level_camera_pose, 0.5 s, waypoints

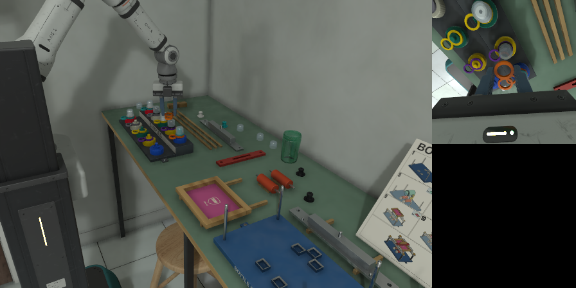R -166 493 1239, 1 100 0, 100 -1 6, 35. Base. Camera 631, 2 45 89, 100 -3 0
R458623560501600500600499506035 B500500500

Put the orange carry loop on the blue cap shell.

R450631540501600500569499427031
